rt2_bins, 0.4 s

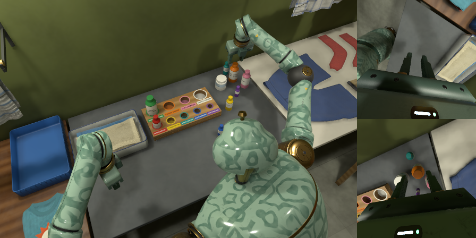R 660 -473 135, 18 -10 -98, -42 -91 2, 49. L 480 285 191, 1 0 -100, 100 -6 1, 25. Base. Camera 63 326 967, 48 -36 -80, -64 -77 -4

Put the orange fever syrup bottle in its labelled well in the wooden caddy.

0 128 126 127 128 128 128 142 128 128 128 128 128 128 196 128 128 128
